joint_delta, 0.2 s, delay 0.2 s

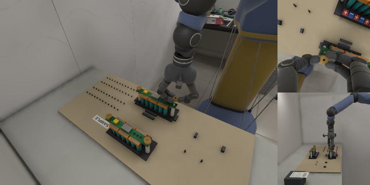R joints 111 51 -126 106 -68 8 -136, 729 -384 110, -1 0 -100, 14 -99 0, 12, tips 0 -20 159, 15 14 160, -15 14 160. Torso joints 703. Base. Camera 1147 -312 529, -64 -37 -67, -46 88 -5

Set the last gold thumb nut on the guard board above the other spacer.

R496492503486501504495488t500505498i500496498m500495497 B500500500
